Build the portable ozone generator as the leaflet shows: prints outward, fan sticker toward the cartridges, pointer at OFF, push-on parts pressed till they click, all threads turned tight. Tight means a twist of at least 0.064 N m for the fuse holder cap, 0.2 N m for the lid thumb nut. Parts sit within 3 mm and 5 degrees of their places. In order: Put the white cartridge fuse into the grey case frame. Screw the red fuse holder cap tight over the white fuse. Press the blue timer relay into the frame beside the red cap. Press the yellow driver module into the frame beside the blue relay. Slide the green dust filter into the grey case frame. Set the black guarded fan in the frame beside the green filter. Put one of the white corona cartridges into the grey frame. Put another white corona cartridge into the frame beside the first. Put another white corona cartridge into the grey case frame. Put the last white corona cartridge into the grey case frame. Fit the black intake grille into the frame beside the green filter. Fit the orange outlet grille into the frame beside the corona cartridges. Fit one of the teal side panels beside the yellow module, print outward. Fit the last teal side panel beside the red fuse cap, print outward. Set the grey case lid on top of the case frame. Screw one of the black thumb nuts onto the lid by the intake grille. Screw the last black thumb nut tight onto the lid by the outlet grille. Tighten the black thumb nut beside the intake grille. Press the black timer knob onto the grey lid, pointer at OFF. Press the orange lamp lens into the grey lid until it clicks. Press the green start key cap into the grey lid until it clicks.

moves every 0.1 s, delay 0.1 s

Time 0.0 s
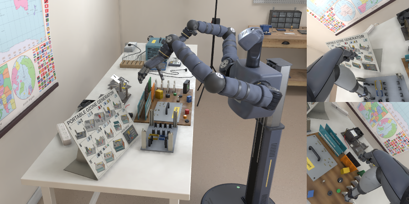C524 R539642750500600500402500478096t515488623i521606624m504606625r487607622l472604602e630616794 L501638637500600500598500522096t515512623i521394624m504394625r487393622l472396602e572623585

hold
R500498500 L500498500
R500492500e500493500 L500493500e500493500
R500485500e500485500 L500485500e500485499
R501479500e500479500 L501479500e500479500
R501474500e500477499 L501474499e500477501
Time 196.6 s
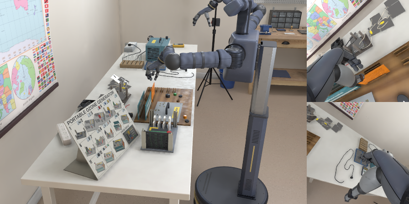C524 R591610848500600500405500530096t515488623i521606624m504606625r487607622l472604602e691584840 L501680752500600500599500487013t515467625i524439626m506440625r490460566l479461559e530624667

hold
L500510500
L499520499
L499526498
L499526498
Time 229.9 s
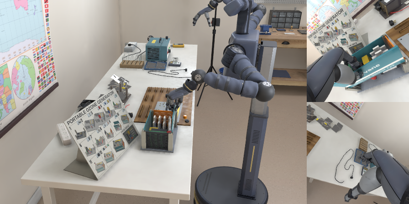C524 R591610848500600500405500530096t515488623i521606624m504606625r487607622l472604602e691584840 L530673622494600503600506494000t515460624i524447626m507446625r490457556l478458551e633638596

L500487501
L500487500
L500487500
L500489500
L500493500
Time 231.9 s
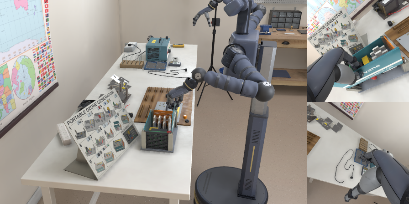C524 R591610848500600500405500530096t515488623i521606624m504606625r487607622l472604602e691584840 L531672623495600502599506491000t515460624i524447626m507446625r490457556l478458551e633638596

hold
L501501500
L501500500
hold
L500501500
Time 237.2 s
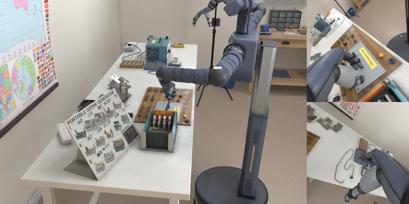C524 R591610848500600500405500530096t515488623i521606624m504606625r487607622l472604602e691584840 L527680668501600502466502406021t515471625i524435625m506435626r490460566l478461560e577620600

L499501516500519500500e472487517
L498501515499518500500e473490518
L499502515500518500500e476491518
L499502515500519501500e477491519
L499501516500519501500e477494520
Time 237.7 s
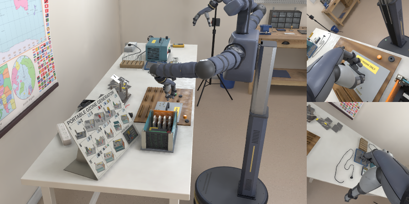C524 R591610848500600500405500530096t515488623i521606624m504606625r487607622l472604602e691584840 L526681676502600501436502423021t515471625i524435625m506435626r490460566l478461560e563614608

L499502516500519500500
L500503516500518500500
L499503517500518500500
L499503517500519500500
L499503517500519501500
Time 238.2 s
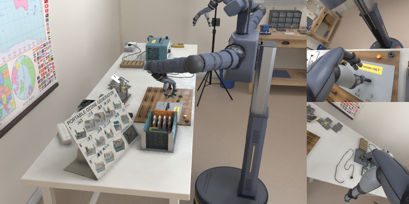C524 R591610848500600500405500530096t515488623i521606624m504606625r487607622l472604602e691584840 L526682685501600500413502450021t515471625i524435625m506435626r490460566l478461560e551612620

L499504517500519501500e482496525
L499505517500519500500e482497527
L499506517500518500500e483498528
L499507518500518501500
L499508518500519501500
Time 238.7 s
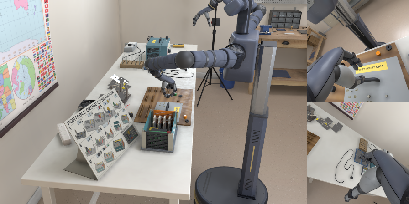C524 R591610848500600500405500530096t515488623i521606624m504606625r487607622l472604602e691584840 L525685694501600500401501483021t515471625i524435625m506435626r490460566l478461560e541611634

L499511516500518500500
L499513513500516500500
L500513508500512500500
L500510503500507501500
L500506500500503501500
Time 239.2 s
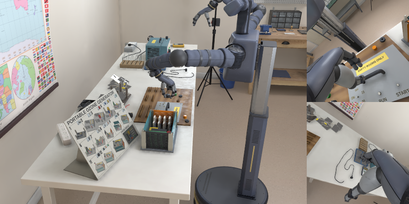C524 R591610848500600500405500530096t515488623i521606624m504606625r487607622l472604602e691584840 L525691702501600500401501514021t515471625i524435625m506435626r490460566l478461560e535613646

hold
hold
hold
L500509500
L499519500e498508504
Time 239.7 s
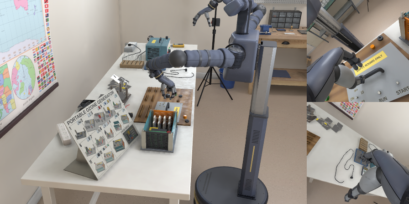C524 R591610848500600500405500530096t515488623i521606624m504606625r487607622l472604602e691584840 L524693702500600500401500516021t515471625i524435625m506435626r490460566l478461560e534614647

L499525500e497510507
L499526500e497512507
L500522500e498511505
L500516500e499507503
L501509500
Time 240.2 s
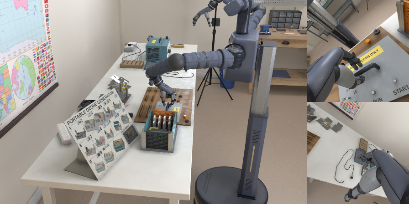C524 R591610848500600500405500530096t515488623i521606624m504606625r487607622l472604602e691584840 L524705702500600500401500516021t515471625i524435625m506435626r490460566l478461560e533619650

hold
hold
hold
Lt500494500i500505500m500506500
hold
Lt500494500i500506500m500506500
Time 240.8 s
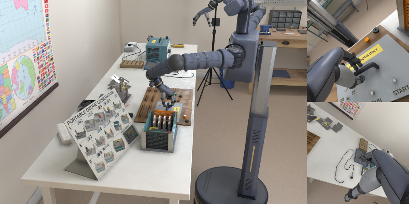C524 R591610848500600500405500530096t515488623i521606624m504606625r487607622l472604602e691584840 L524707702500600500401500516016t515469625i524437626m506438626r490460566l478461560e533621650

Lt500494500i500506500m500506500
Lt500499500i500506500m500501500
Lt500497499i500501500m500502499
Lt501491497i499503498m500504497r500500499l500499499
Lt502485495i499505498m500507497r500500497l501500497
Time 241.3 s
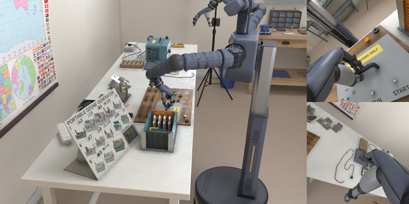C524 R591610848500600500405500530096t515488623i521606624m504606625r487607622l472604602e691584840 L524706702500600500401500516010t515467625i524442626m506442626r490460566l478461560e533621650

Lt502483494i498507497m499508496
Lr500500497l501499497
L500495499i498508497r500500497l501499497
L500487500
L500476500r500500497l500500498
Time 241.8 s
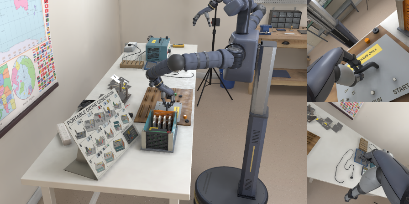C524 R591610848500600500405500530096t515488623i521606624m504606625r487607622l472604602e691584840 L524706702500600500401500516008t515464624i523442625m506442626r490460561l479460555e533620650

L500465500e503483493
L500455500t501485495r500499497l500500498e504477493
L501449500e505475493
L501453498500495500500e507479489
L499466494500488499500r500499498l500499499e509486483
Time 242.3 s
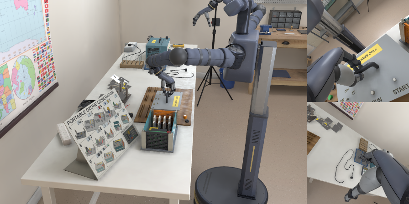C524 R591610848500600500405500530096t515488623i521606624m504606625r487607622l472604602e691584840 L524684702500600500401500516008t515464624i523442625m506442626r490459558l479460553e535611646

L498477489500483499500e510492480
L498484485500481500500e512495476
L498487483500480500500r499499499l500499499e513498475
L498489483500481500500e514499475
L497491483500481500500e514499477
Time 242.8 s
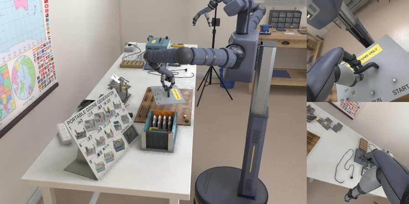C524 R591610848500600500405500530096t515488623i521606624m504606625r487607622l472604602e691584840 L523674695500600500401500483008t514464624i523442625m506442626r490458556l478459551e541606635

L498492484500481500500
L498493484500481500500
L498494483500481500500
L497494483500481500500
L497494484500481500500
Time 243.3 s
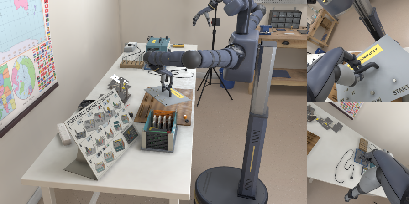C524 R591610848500600500405500530096t515488623i521606624m504606625r487607622l472604602e691584840 L522671686500600500414500449008t514464624i523442625m506442626r490458556l478458551e550607622

L498495484500481500500
L498496484500481500500
L498496485500481500500e520502482
L498496485500481500500
L498496485500481500500
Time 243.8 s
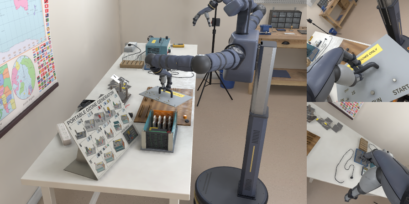C524 R591610848500600500405500530096t515488623i521606624m504606625r487607622l472604602e691584840 L520669677500600500437500422008t514464624i523442625m506442626r490458556l478458551e560610612

L498496485500482500500
L498496484500482500500
L498497485500481500500
L498498485500481500500
L498497485500481500500
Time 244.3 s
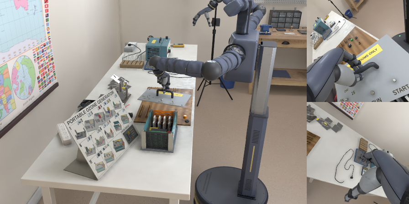C524 R591610848500600500405500530096t515488623i521606624m504606625r487607622l472604602e691585840 L519668669501600500468500405008t514464624i523442625m506442626r490458556l478458551e571615603

L498496485500481500500
L498497485499481501500
L498498485499481500500
L498498485500481500500
L498498485500481500500
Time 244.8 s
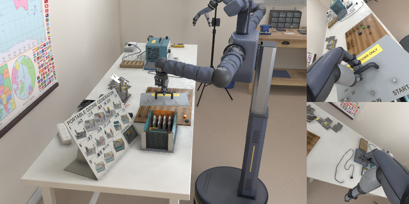C524 R591610848500600500405500530096t515488623i521606624m504606625r487607622l472604602e691585840 L518667660501600500503500400008t514464624i523442625m506442626r490458556l478458551e582621598

L498498485500481501500
L497498485500481501500
L498499485500482500500
L498499485500481500500
L498499484500481500500e515512498
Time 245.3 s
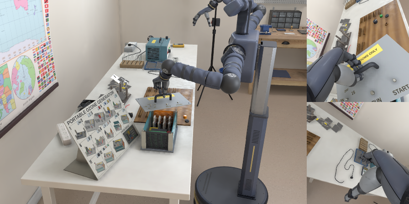C524 R591610848500600500405500530096t515488623i521606624m504606625r487607622l472604602e691585840 L516666652500600500538500407008t514464624i523442625m506442626r490458556l478458551e592627595

L498499484500481500500e516513498
L498499484500481500500e514511499
L498500484499481500500
L497500484499481500500
L498500483500482500500
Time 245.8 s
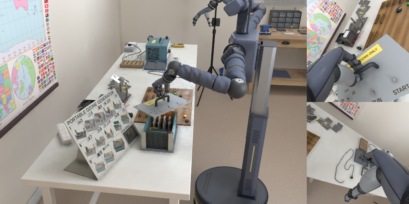C524 R591610848500600500405500530096t515488623i521606624m504606625r487607622l472604602e691584840 L515667643500600500568500427008t514464624i523442625m506442626r490458556l478458551e600633594

L498500483500482501500
L497501482500481501500
L497501482500481500500
L498503482500481500500e507506501
L497504482499481500500t500485495i499508497m500507497r500499500e508505500
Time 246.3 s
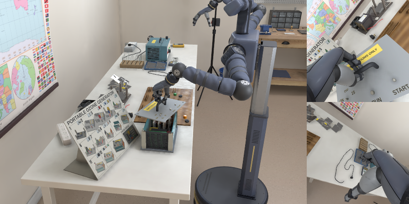C524 R591610848500600500405500530096t515488623i521606624m504606625r487607622l472604602e691584840 L514668634500600501589500455008t514464624i523442625m506442626r490458556l478458551e607635593

L497506482499481500500e507504500
L498509483500483500500
L499511488500486500500
L500512494500491500500
L500509498
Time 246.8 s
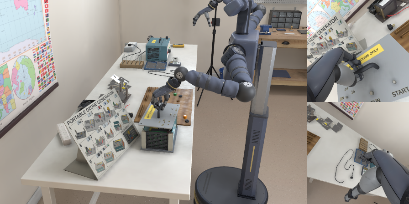C524 R591610848500600500405500530096t515488623i521606624m504606625r487607622l472604602e691584840 L512673625500600501599500484007t514464624i523442625m506442626r490457556l478458551e610638593

L500504500
L500500501499500500500
hold
hold
L501499501500499500500
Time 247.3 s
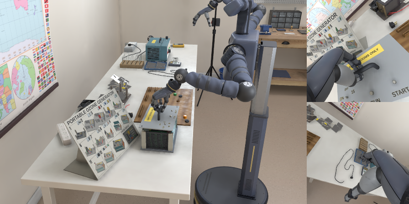C524 R591610848500600500405500530096t515488623i521606624m504606625r487607622l472604602e691584840 L512675625500600500599500485007t514464624i523442625m506442626r490457556l478458551e611637593

L501501503499497500500
L501502503499497500500
L501501503499497500500t502485495m500508497
hold
hold
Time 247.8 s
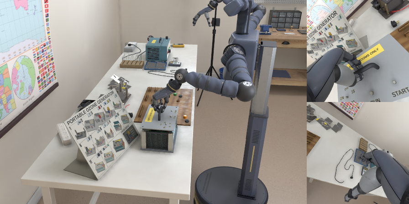C524 R591610848500600500405500530096t515488623i521606624m504606625r487607622l472604602e691584840 L512676626500600499599500490008t514464624i523442625m506442626r490457556l478458551e610637593

hold
L500499500
L500500500499500500500
L500501500
L501501501499500501500
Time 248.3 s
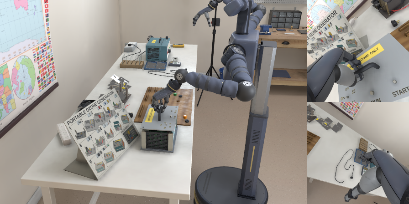C524 R591610848500600500405500530096t515488623i521606624m504606625r487607622l472604602e691584840 L512677626500600498599500490008t514465624i524442625m507442626r490457556l478458551e610637593

hold
hold
hold
hold
L500499500500501500500
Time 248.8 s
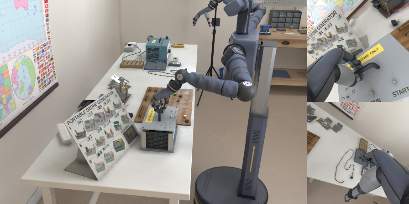C524 R591610848500600500405500530096t515488623i521606624m504606625r487607622l472604602e691584840 L513677626499600497599500490008t514465624i524442625m507442626r490457556l478458551e611637593

hold
L500498499
L500498499500500499500t503485495m499509496
hold
hold
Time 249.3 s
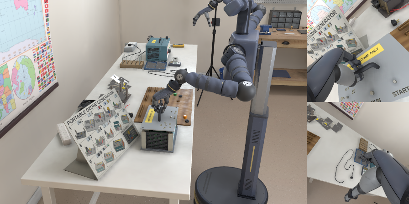C524 R591610848500600500405500530096t515488623i521606624m504606625r487607622l472604602e691584840 L512677626500600497599499489008t515465624i524442625m507442626r490457556l478458551e610637593

L500501502499501501500
L501504502
L501506501
L501507500e501504501
L501509500
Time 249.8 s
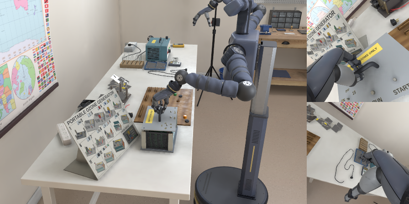C524 R591610848500600500405500530096t515488623i521606624m504606625r487607622l472604602e691584840 L513679626499600496599500488005t515463624i523443625m506443625r490457556l478458551e610636593

L499506500t500489496
Lt499493497i499506498m500503498
Lt499495499
Lt499496499
hold
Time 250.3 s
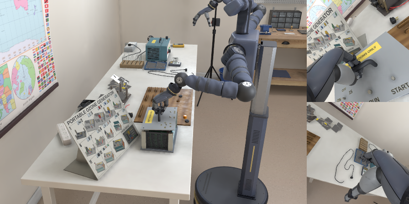C524 R591610848500600500405500530096t515488623i521606624m504606625r487607622l472604602e691584840 L512681626499600496599500488000t516457622i523446624m506448623r490457556l478458551e611637593

Lt499494498m500502499
L501497500
L501495500
L500493501m499503499
L500493501
L500495500
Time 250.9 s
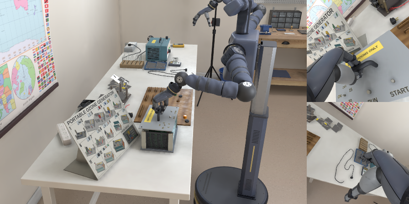C524 R591610848500600500405500530096t515488623i521606624m504606625r487607622l472604602e691584840 L512680626500600497599500488000t515457623i523446624m506448623r490457556l478458551e611637593

Li499505499
hold
hold
L501500500t499493498
L502501500501499501500m500504499
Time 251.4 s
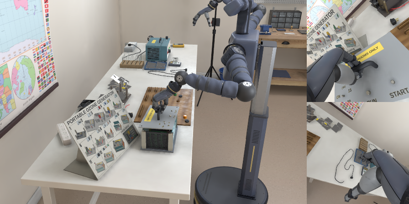C524 R591610848500600500405500530096t515488623i521606624m504606625r487607622l472604602e691584840 L512679626500600497599500488000t515457623i523447625m506449623r490457556l478458551e611637593

L503502500m500503499
L503502500t500492497i499506498m500504498
hold
hold
hold
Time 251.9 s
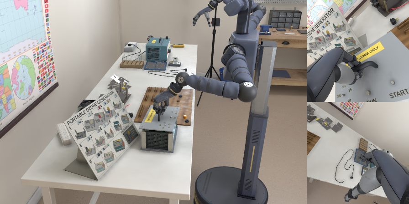C524 R591610848500600500405500530096t515488623i521606624m504606625r487607622l472604602e691584840 L513681626499600497599501489000t515457623i523447625m506449624r490457556l478458551e612638593

L500499500500498501500
L500498500500497501500
L501498500500497501500
L500498500500497501500t499492497
L500499500500497501500
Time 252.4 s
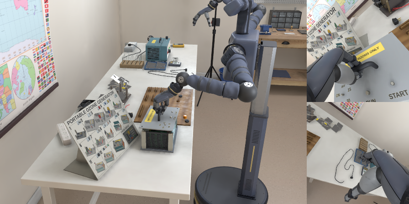C524 R591610848500600500405500530096t515488623i521606624m504606625r487607622l472604602e691584840 L513680626498600497600502492000t515457623i523447625m506449624r490457556l478458551e612638594

L500499500500497501500
hold
hold
hold
hold
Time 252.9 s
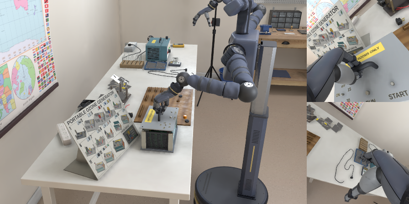C524 R591610848500600500405500530096t515488623i521606624m504606625r487607622l472604602e691584840 L513681626497600497600503496000t514457623i523447625m506449624r490457556l478458551e613638594

L500498501501500500500
hold
L501498501501499499500
L501498501501499499500
hold
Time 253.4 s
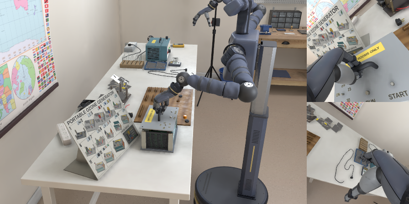C524 R591610848500600500405500530096t515488623i521606624m504606625r487607622l472604602e691584840 L513680626497600499600503497000t514457623i523447625m506449624r490457556l478458551e613638594

hold
L500499500500499501500
L500500500
L501500500501499500500
L501500500501499500500t499493497
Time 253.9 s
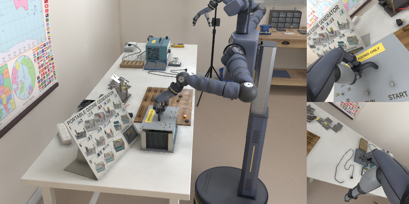C524 R591610848500600500405500530096t515488623i521606624m504606625r487607622l472604602e691584840 L513680626497600499600503498000t514457623i523447625m506449624r490457556l478458551e613638594

hold
hold
hold
L500500500
L500501500499500501500
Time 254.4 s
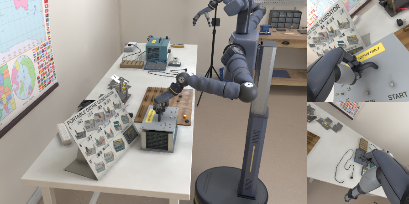C524 R591610848500600500405500530096t515488623i521606624m504606625r487607622l472604602e691584840 L513681626497600500600503499000t514458623i523447625m506449624r490457556l478458551e613638594

L500502500
L500503501
hold
hold
hold
